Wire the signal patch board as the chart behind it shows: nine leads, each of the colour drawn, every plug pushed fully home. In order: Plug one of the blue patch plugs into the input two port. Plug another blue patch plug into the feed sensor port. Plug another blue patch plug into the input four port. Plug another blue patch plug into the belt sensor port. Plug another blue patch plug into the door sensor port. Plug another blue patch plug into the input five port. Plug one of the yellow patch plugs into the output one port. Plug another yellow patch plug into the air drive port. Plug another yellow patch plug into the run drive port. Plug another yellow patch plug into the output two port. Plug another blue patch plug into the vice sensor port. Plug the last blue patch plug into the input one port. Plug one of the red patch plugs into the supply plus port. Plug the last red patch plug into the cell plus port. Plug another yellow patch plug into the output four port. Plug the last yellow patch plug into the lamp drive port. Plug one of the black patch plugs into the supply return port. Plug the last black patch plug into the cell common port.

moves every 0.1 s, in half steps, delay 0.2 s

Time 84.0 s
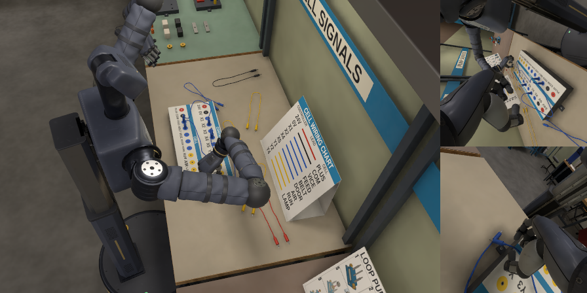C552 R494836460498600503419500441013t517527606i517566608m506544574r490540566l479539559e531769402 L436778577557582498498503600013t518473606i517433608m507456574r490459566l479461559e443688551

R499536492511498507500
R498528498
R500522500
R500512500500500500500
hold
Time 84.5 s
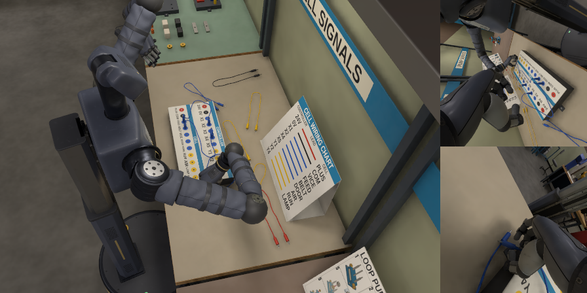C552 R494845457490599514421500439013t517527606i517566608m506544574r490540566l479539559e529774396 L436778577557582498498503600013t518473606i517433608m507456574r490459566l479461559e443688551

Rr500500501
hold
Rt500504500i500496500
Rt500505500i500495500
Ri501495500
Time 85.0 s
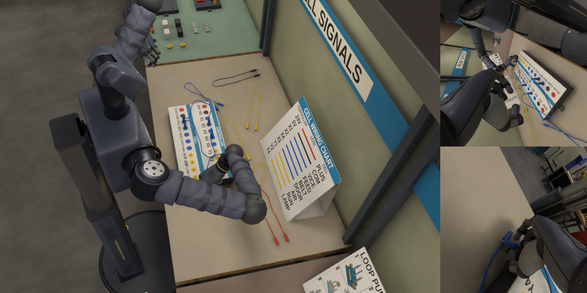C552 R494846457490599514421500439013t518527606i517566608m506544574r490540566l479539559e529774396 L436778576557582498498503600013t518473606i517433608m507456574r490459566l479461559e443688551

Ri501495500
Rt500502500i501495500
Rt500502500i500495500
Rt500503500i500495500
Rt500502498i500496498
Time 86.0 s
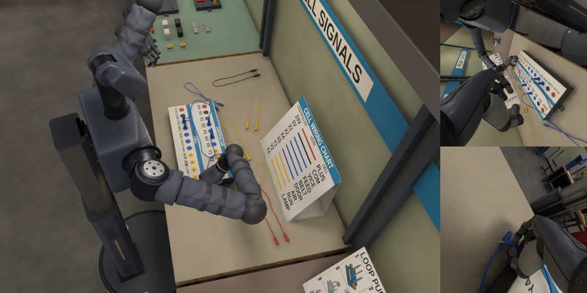C552 R494846457490599514421500439000t517535605i519555608m507544572r490540563l478539558e529774396 L436778576557582498498503600013t518473606i517433608m507456574r490459566l479461559e443688551

Rt502519489m500500497r500500497l500500498
Rm500500497l500500498
R500496500m500500497r500501497l500500498
R500472502t503518490i504483488m500500497l500501498
R500442504
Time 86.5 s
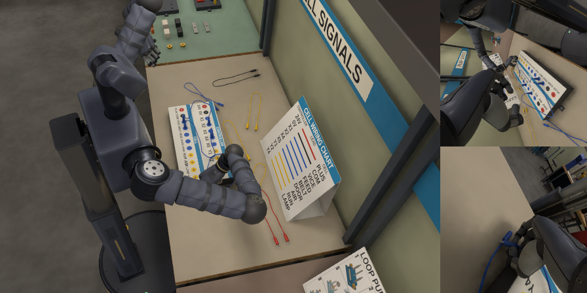C552 R494846457490599514421500439000t517535606i519556608m507544567r490540559l479540554e529774396 L436778576557582498498503600013t518473606i517433608m507456574r490459566l479461559e443688551

R497418510t503517491i504483489m500501498r500501498l500501498
R492404519i504484489m500501498
R483400536506504503500t502516491r500501499l500501499
R477402556511510507500r499502499e511460524
R469418575517516510500
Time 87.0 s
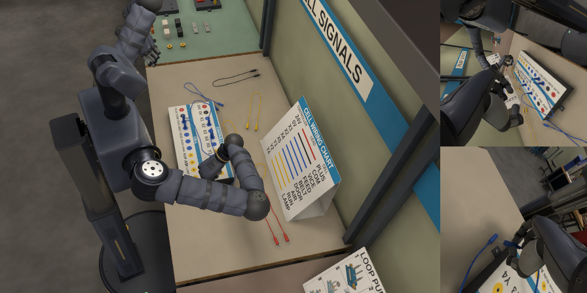C552 R493827460490598514420501440000t517535606i519556608m507545563r490542556l478541551e532765397 L436778576557582498498503600013t518473606i517433608m507456574r490459566l479461559e443688551

R463438588521518511500
R458460598525520511500
R455478605527522513500
R452496609527524513500
R452510609527524513500
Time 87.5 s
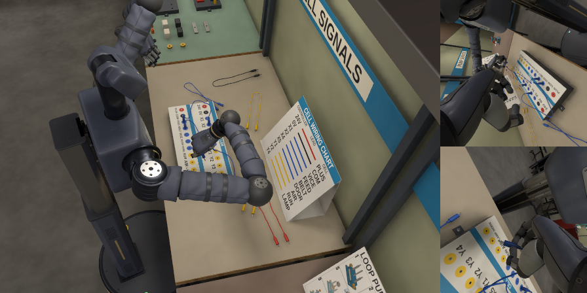C552 R483809484485593534412503453000t517535606i519556608m507545563r489543556l478542551e533763409 L436778577557582498498503600013t518473606i517433608m507456574r490459566l479461559e443688551

R455528603529522514500
R458544598529522512500
R466564578525520509500
R475574553519516508500
R486568529511510505500
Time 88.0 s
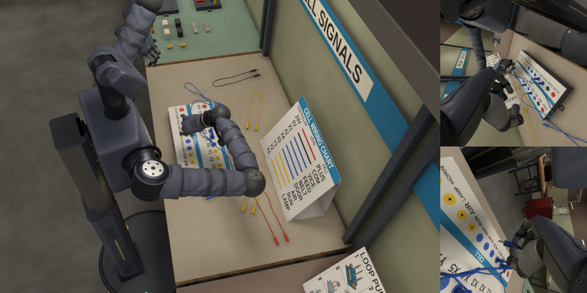C552 R471815513485580558404501473000t517535606i519556608m507545563r489543556l478542551e527776421 L436778577557582498498503600013t518473606i517433608m507456574r490459566l479461559e443688551

R495552511
R498534504
R498518500
R500510500
hold
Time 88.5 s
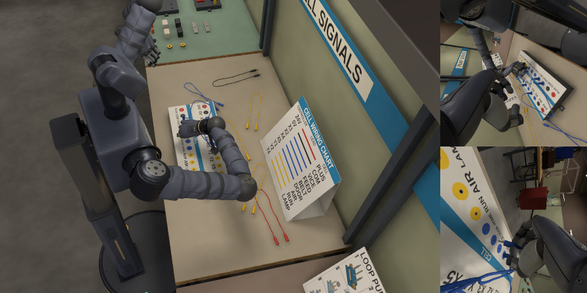C552 R468828519486576564402499479000t517535606i519556608m507545563r489543556l478542551e523785422 L436778576557582498498503600013t518473606i517433608m507456574r490459566l479461559e443688551

R500502500
hold
hold
hold
R498502504498500498500
R495506505496500498500
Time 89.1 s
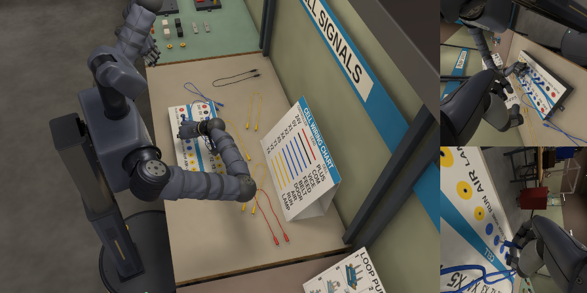C552 R469829519486575564402500479000t517535606i519556608m507545563r489543556l478542551e523785422 L436778577557582498498503600013t518473606i517433608m507456574r490459566l479461559e443688551

R493508507496500500500
R493508507
R493506507
R495506505
R495506505
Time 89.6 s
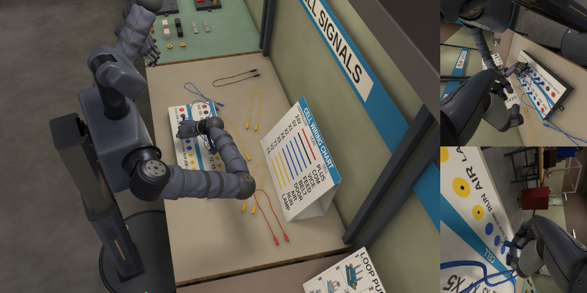C552 R467831521487577562402500479000t517535606i519556608m507545563r489543556l478542551e522785425 L436778577557582498498503600013t518473606i517433608m507456574r490459566l479461559e443688551

R495506505
R500506502
R504506497502500500500
R507504493514500502500
R505504491526500505500
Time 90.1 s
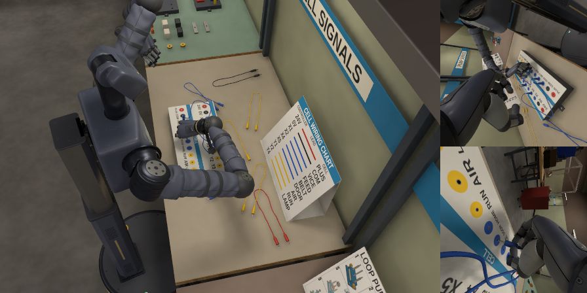C552 R466832522487577563402500479000t516535606i519555608m507545563r489543556l478542551e522786426 L436778577557582498498503600013t518473606i517433608m507456574r490459566l479461559e443688551

R505502489532500506500
R508502487532500506500
R506504487520500504500
R506504487
R503502488
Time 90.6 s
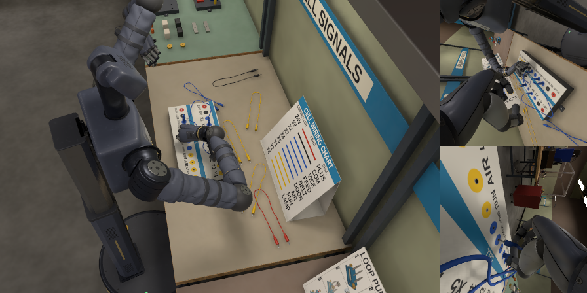C552 R467831520484560578402500479000t517535606i519555608m507545563r489543556l478542551e519794414 L436778576557582498498503600013t518473606i517433608m507456574r490459566l479461559e443688551

R503504488
R503504492
R504506497
hold
R502506500
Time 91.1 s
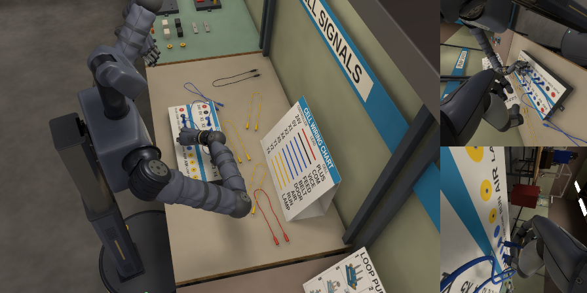C552 R468831518483559579402500479000t516535606i519556608m507545563r489543556l478542551e519794411 L436778577557582498498503600013t518473606i517433608m507456574r490459566l479461559e443688551

hold
hold
hold
R504510500500500502500t504520488i505480486
R504516500498500504500t504521487i505479485
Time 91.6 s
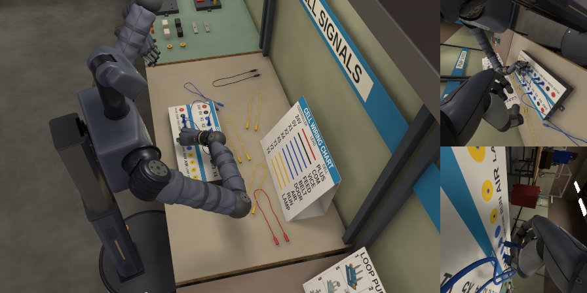C552 R468832518483559579402500479000t516535606i519556608m507545563r489543556l478542551e519794411 L436778576557582498498503600013t518473606i517433608m507456574r490459566l479461559e443688551

R504516500496500503500i505479484
R504518499496500503500
R506520499495500505500
R506522499495500505500
R506522499493500505500
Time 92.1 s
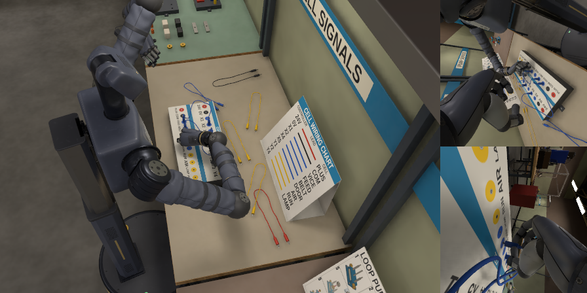C552 R468833518481560578402496479000t515536605i518556609m507545563r489543556l478542551e518796412 L436778576557582498498503600013t518473606i517433608m507456574r490459566l479461559e443688551

R504516499
R506516497496500503500
R508518497496500503500
R506518497498500498500
R505518495503500492500
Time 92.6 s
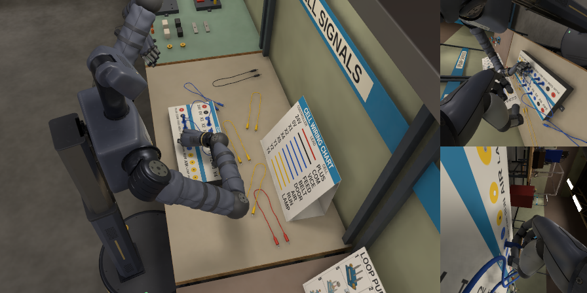C552 R468834518478561576403491479000t514536605i518556609m507545563r489543556l478542551e517797412 L436778576557582498498503600013t518473606i517433608m507456574r490459566l479461559e443688551

R504520497507500491500
R506520499507500491500
R504520499501500494500
R504520500496500500500
R502518500
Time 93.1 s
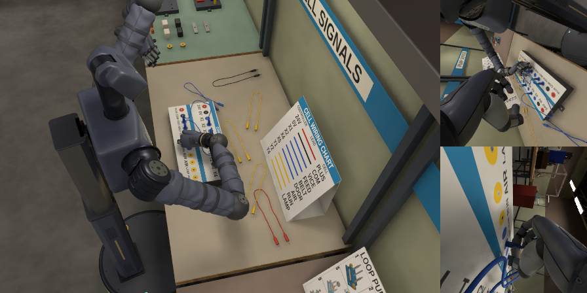C552 R468835518481559579402497479000t514536605i518557609m507545563r489543556l478542551e518796411 L436778576557582498498503600013t518473606i517433608m507456574r490459566l479461559e443688551

R502514500
hold
hold
R500506500t505516492i504483489
R500502500500500500500t501506498i501493497
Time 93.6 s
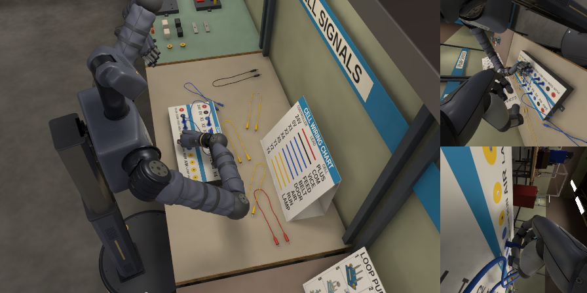C552 R468835518481560578402496479000t514536605i518556609m507545563r489543556l478542551e518796412 L436778576557582498498503600013t518473606i517433608m507456574r490459566l479461559e443688551

R500500500t500499500i500501500
R500498498t500498500i500502500
R505480493t500497501i500503500
R508456483t500496501i500504500
R518428468t501492500i499510499m500499505r500498504l501498503
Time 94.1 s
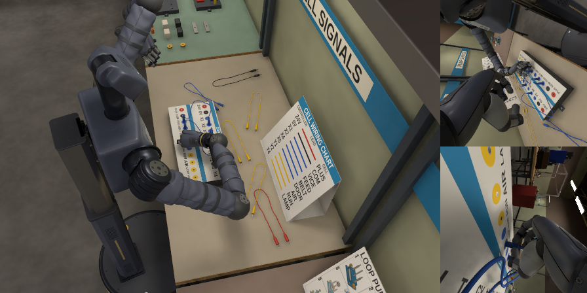C552 R469833517481560578402496479003t514534606i518559609m507545563r489543556l478542551e519795411 L436778577557582498498503600013t518473606i517433608m507456574r490459566l479461559e443688551

R528412455498500500500t502495500i499507499m500499506r500499503l500499503
R540410440496504500500t502498500m500500506r500498506l501498505
R551414428496510501500t502500500m500500506r500499504
R558424421496512501500i500499500m500500505r500500504l500500502
R563434415494514501500t501500500r500500502l500500502
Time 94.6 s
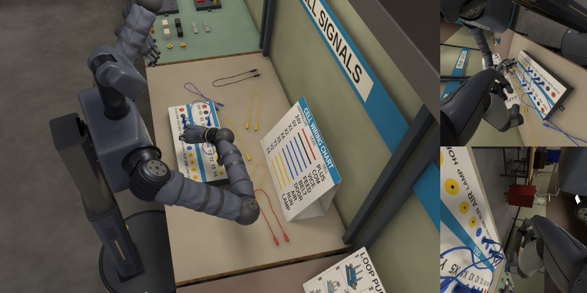C552 R478811503484561577401496483013t516527606i517567608m507544570r490541562l478539556e526782396 L436778577557582498498503600013t518473606i517433608m507456574r490459566l479461559e443688551

R569444412494516501500r500500502l501499502
R574452410494516501500m499500501r500500502l501499503
R574458410492516503500r500500502
R576462409492518503500m500500501
R578468407492518501500r500499501
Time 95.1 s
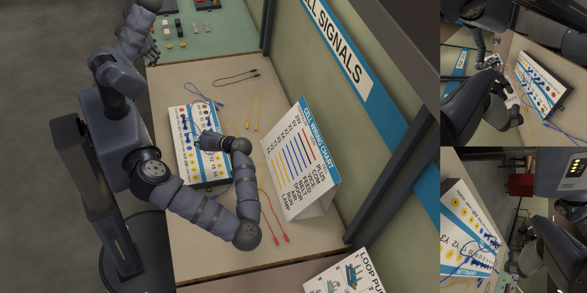C552 R497796479495566575400494498012t517527606i517566608m506544574r490541565l479539560e521769368 L436778576557582498498503600013t518473606i517433608m507456574r490459566l479461559e443688551

R580472407492518501500
R582472407492520501500
R582474407492520501500
R582476407492520501500
R582478407492520501500
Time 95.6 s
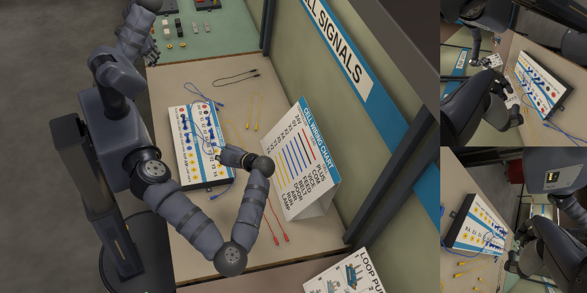C552 R519787453507571570402494517012t517527606i517566608m506544574r490540566l479539560e508758347 L436778576557582498498503600013t518473606i517433608m507456574r490459566l479461559e443688551

R582480407490520503500
R582480405490522503500
R584480406490522501500
R584482408490522501500
R577484415490524501500
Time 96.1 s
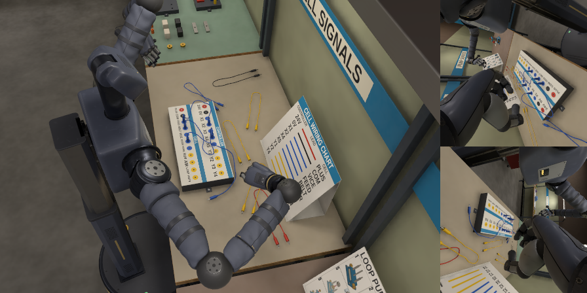C552 R541781426519577561407494536012t517527606i517566608m506544574r490540566l479539560e499752339 L436778576557582498498503600013t518473606i517433608m507456574r490459566l479461559e443688551

R568486424490524501500
R554488440490522501500
R537492458492520501500
R521496480494512501500
R507500495
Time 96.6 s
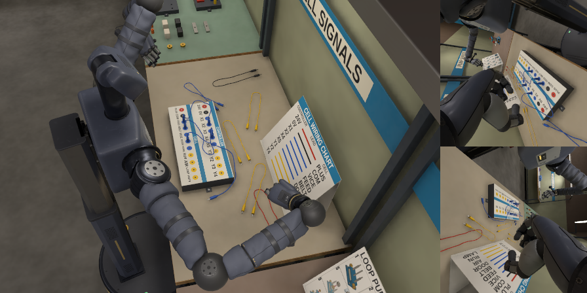C552 R557778407529582550416497555012t517527606i517566608m506544574r490540566l479539560e498750338 L436778576557582498498503600013t518473606i517433608m507456574r490459566l479461559e443688551

hold
hold
B500500499
B500500489
B500500472
R500500496500502500500 L502500498 B500500455
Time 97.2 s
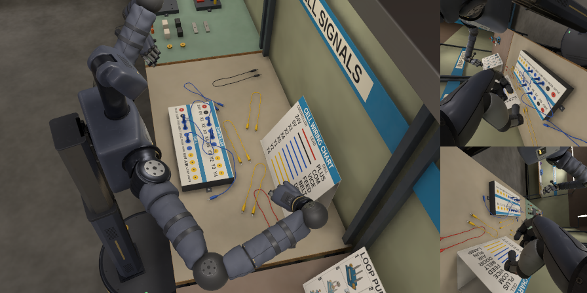C552 R558778406530582548417497556012t517527606i517566608m506544574r490540566l479539560e497750337 L436778576557582498499503600013t518473606i517433608m507456574r490459566l479461559e444688551

B500500445
R499500494 L502498496 B500500444
B500500452
B500500467
B500500485
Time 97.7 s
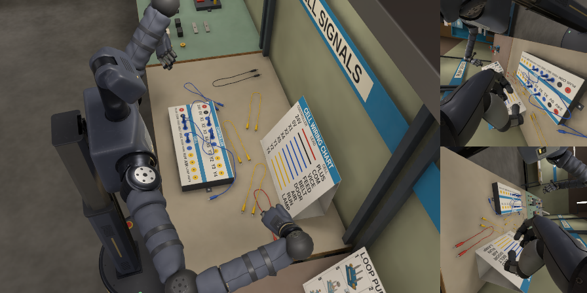C552 R548778380538582542429497571012t517527606i517566608m506544574r490540566l479539560e474750323 L459778570555582488516503599013t518473606i517433608m507456574r490459566l479461559e462688543

R501500506 L495502505
hold
R502500502 L500500500
hold
hold
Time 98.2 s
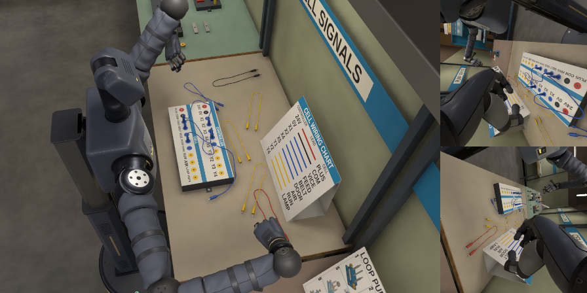C552 R545778375540582540432497574012t517527606i517566608m506544574r490540566l479539560e471750321 L464778568555582486521503598013t518473606i517433608m507456574r490459566l479461559e464688542

hold
hold
L493476505500498504500e475476493
L483454508501496510500e447456485
L453456518505488523500e455464486
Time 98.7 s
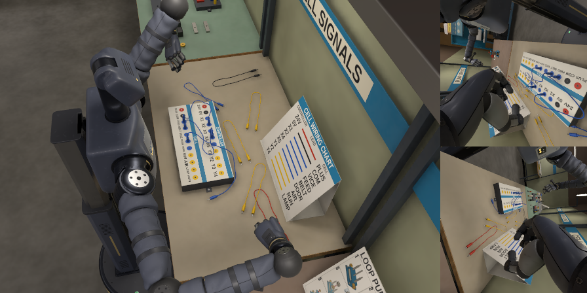C552 R545778375540582540432497574012t517527606i517566608m506544574r490540566l479539560e471750321 L463777568554583486520503598013t518473606i517433608m507456574r490459566l479461559e462686542

L426468531508480537500e489488491
L413470536509476545500
L409468535508474549500
L410460531508472549500
L410452525510470550500
